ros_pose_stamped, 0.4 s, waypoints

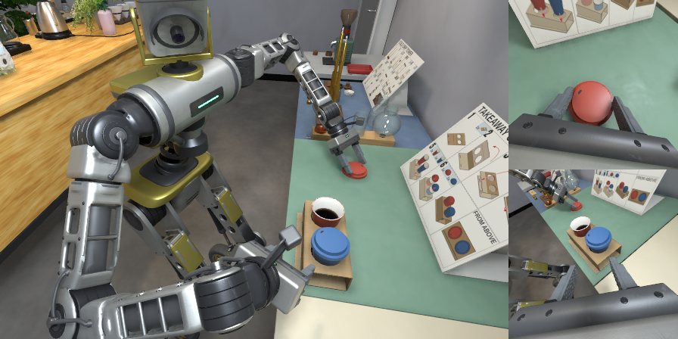R 416 -164 166, 12 80 -59, 99 -15 0, 58. L 421 379 28, 67 -23 -71, -33 -94 0, 71. Base. Camera 504 -451 612, -40 67 -62, 86 51 0
right_pose: {position: {x: 0.4162, y: -0.1641, z: 0.1656}, orientation: {x: -0.675, y: -0.581, z: -0.343, w: 0.298}}
right_gripper: {position: 0.0581}
left_pose: {position: {x: 0.4207, y: 0.3793, z: 0.0283}, orientation: {x: 0.911, y: -0.155, z: 0.377, w: 0.063}}
left_gripper: {position: 0.0714}
base: {forward: 0.0000, left: 0.0000, turn_left: 0.000}

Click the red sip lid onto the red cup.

right_pose: {position: {x: 0.4161, y: -0.1642, z: 0.1657}, orientation: {x: -0.675, y: -0.581, z: -0.343, w: 0.298}}
left_pose: {position: {x: 0.4150, y: 0.2758, z: 0.1311}, orientation: {x: 0.881, y: -0.281, z: 0.363, w: 0.116}}
left_gripper: {position: 0.0678}
base: {forward: -0.0001, left: 0.0001, turn_left: 0.000}
